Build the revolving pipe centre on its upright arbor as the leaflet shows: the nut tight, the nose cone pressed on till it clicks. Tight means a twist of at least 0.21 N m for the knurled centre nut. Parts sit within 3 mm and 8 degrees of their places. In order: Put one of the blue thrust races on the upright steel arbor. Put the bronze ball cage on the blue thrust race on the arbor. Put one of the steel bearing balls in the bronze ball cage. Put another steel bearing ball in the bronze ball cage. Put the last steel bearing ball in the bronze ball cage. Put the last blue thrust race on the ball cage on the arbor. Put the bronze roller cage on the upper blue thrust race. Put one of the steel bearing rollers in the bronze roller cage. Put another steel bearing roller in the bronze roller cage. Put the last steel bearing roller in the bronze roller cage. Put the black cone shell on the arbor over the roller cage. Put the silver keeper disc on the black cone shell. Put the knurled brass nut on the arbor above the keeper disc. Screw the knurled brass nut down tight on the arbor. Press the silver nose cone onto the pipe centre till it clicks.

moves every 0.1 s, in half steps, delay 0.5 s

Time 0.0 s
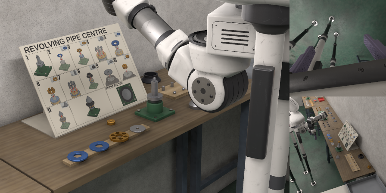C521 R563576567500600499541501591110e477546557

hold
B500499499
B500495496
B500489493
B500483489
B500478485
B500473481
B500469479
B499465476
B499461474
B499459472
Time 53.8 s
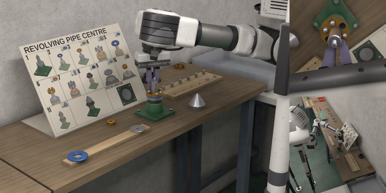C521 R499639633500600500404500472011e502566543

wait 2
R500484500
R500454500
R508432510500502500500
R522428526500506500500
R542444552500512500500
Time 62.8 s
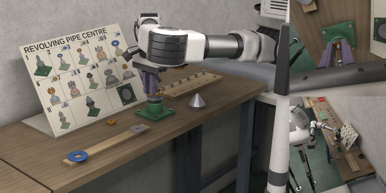C521 R496639622500600500428500570018e506575531

R558470577
R569492591
R572500595
R570504595
R570506595
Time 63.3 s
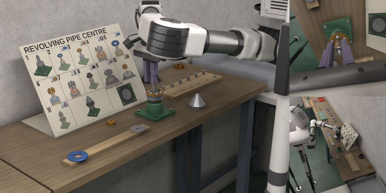C521 R498628624500600501428499570018e506569533

R572508595501500498500
R573508593
R571510593
R571512593
R571516593
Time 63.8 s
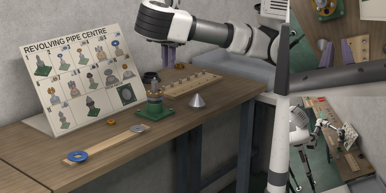C521 R517624649499600500428500570018e498563563

R571518593
R571522593
R569524592
R569530591
R567536590
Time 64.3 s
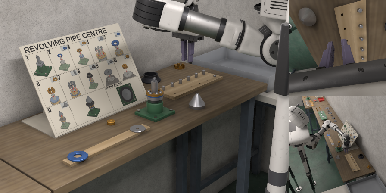C521 R536627673500600499428501570018e499563593

R563546585
R554558572
R538558551
R518548525
R504532507
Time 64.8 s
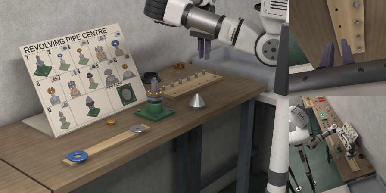C521 R552632695500600499428501570018e507566616

hold
R500504500
hold
hold
hold
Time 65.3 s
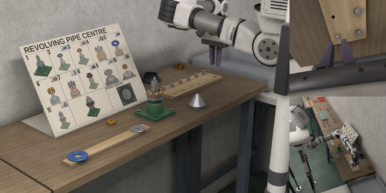C521 R564645710500600500428500570018e517574634

R501514502500500500504
R505530505
R507540504
R503538503
R502528501
R500514500
R500504500
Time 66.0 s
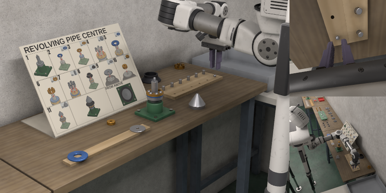C521 R564649711500600500428500569018e517577635

R500502500
hold
hold
R500500500500500500486
hold
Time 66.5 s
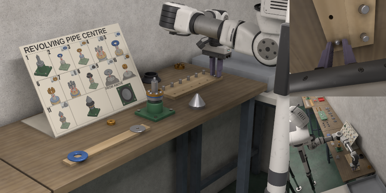C521 R565656711500600500428500569022e517580636

hold
hold
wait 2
R501494498
R499470496
R492442490
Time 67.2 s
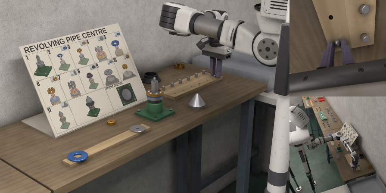C521 R565656711500600500428500569011e517580636

R475426469e473466462
R457424443
R443434425
R437446417
R434456412
R433462408
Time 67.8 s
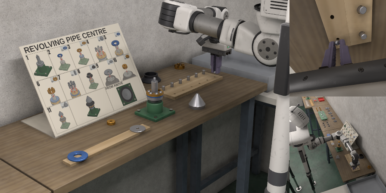C521 R565650710500600500428500570011e517576634

R432468406
R431472408
R431476408
R430480405
R430482405
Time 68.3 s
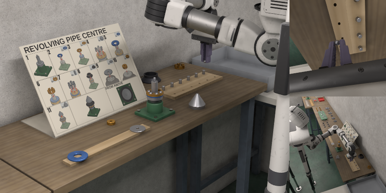C521 R549633690500600501428500570011e503566608

R430482405
R430486405
R430488405
R430492405
R431496408
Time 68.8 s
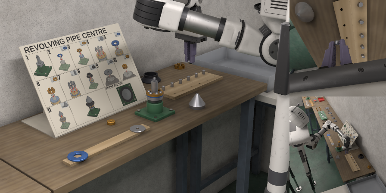C521 R533627668500600501428500570011e498563584

R444508423
R460518446
R478520472
R492516490
hold
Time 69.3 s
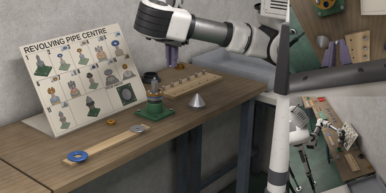C521 R513624641500600500428500570011e501564548

hold
hold
R500522500
R500542500
R500552500
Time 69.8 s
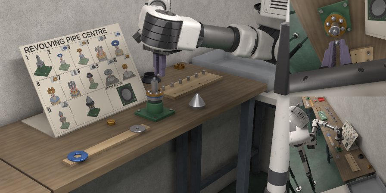C521 R506627631500600500428500570011e503567540

R499548502
R502534501
R502518501
R500508500
hold
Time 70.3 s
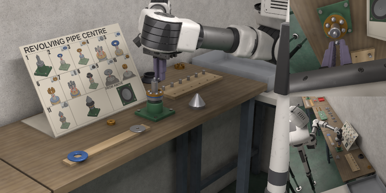C521 R506633631500600500428500570011e503570541

hold
hold
R500498500500500500515
R500500500500500500507
R500500500
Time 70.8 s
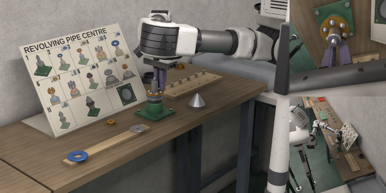C521 R506639632500600500428500570011e502572541

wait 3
R500486500e501500496
R500462500e503490495
R498444499
R500436500
R500450500
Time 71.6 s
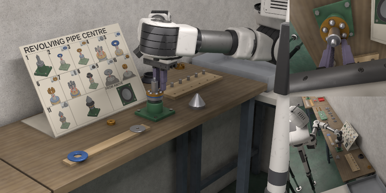C521 R506639632500600500428500570018e502572541

R500474500
hold
hold
hold
hold
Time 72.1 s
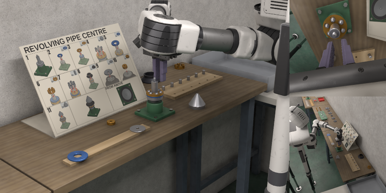C521 R506628632500600500428500570018e503567540

R483494477500500500540
R465488452500500500540
R445488426500498500540
R436494413500500500540
R430500405499500502540
R430504403499500502540
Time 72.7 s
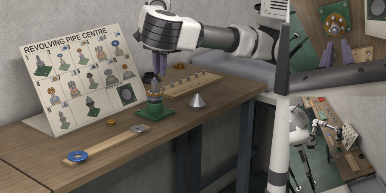C521 R506626632500600500428500570018e503567540

R430508403
R430510405
R432514406
R432516406498500499500
R430518405
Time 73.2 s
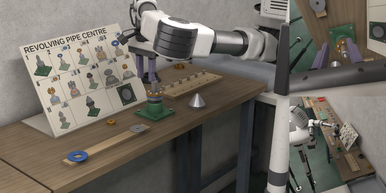C521 R490624611500600500428500570053e514569521

R430520405
R432524406
R433528408
R433534410
R435542410
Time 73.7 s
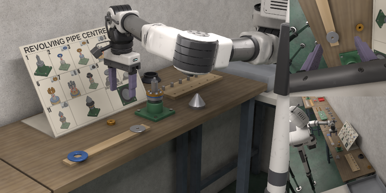C521 R474627589500600500428500570071e522573511

R439552416
R447562426
R463564453
R481558477
R493536494
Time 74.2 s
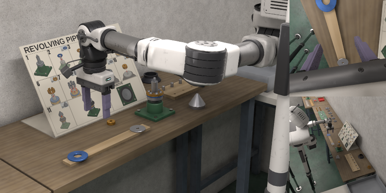C521 R454635563501600500428500570071e526579506

R498514499
hold
hold
R500500500
hold
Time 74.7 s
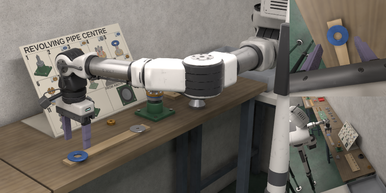C521 R445649549500600500428500570071e525587507

hold
R500514500
R498528501
R498536501
R499534502
R501522502
R500512500
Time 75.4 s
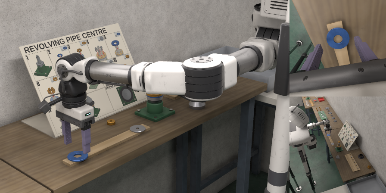C521 R445650549500600500428500569071e525587507

R500506500
hold
hold
hold
R500500500500500500480
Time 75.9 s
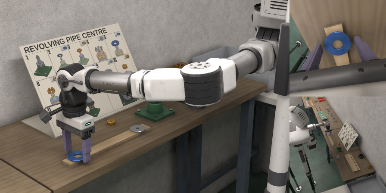C521 R444657549500600500428500569071e525590507

hold
hold
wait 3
R502484501e502498499
R503456505500500500492e503482497
R513430520e503470497
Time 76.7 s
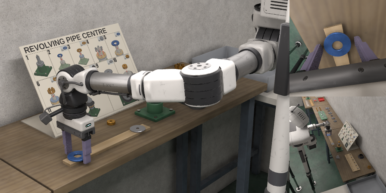C521 R444658549500600500428500569059e525590507

R531418541
R545418564
R556434577
R560446586
R564456589
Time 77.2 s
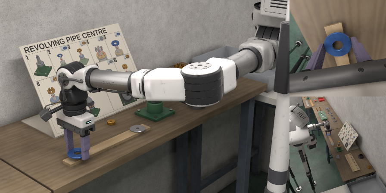C521 R445653550500600500428500569057e525588507

R567462592
R568466594
R568472594
R566474594
R568478596
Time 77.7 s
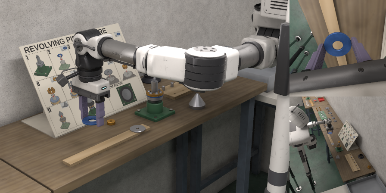C521 R458635568500600500428500570057e525578507

R568480596
R570484597
R570488595
R568490594
R566494594
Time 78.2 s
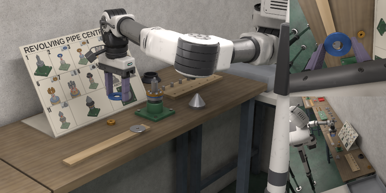C521 R475627592500600500428500569057e519573514

R558502579
R541512556
R523512531
R509508513
hold
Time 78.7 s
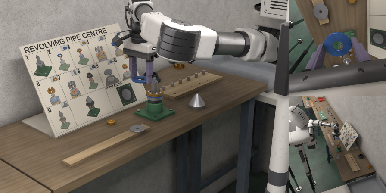C521 R493624616500600499428500569057e509568529

hold
hold
hold
R500512500
R500526500
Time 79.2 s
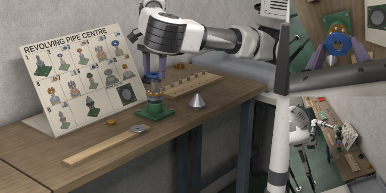C521 R501626627500600499428500569057e505568536

R502526501
R502522501
R500536500
R500552500
R500542500
R500520500
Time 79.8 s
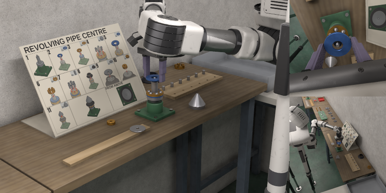C521 R501630627500600499428500569057e505569536

R500504500502500501500
hold
hold
R500500500500500500514
R500500500500500500511
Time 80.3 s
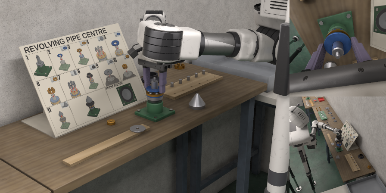C521 R501639627500600499428500570057e504573536

hold
hold
R500494500
R500470500498500501500
R499442502495502505500
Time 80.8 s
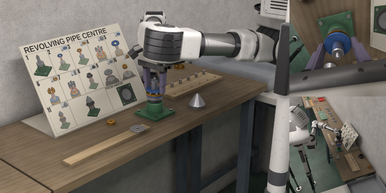C521 R501639627500600500428500570058e504574536

R505430522494510507500
R511434546494518507500
R517458577494530507500
R522482597494536507500
R525496608494540507500
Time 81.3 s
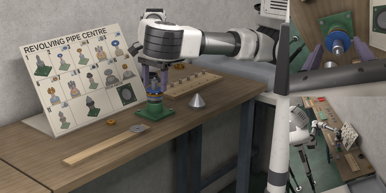C521 R501633627498600499428500570068e504570537

R525500610496540507500
R525502610496542507500
R525504608498542508500
R525506610498540508500
R523508609500540508500
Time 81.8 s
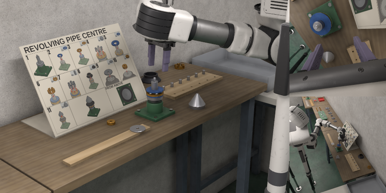C521 R506624647492600495449500586068e499563559

R523510609499540510500
R525512610499542510500
R525514610502542509500
R525516610502540507500
R525518610503540505500
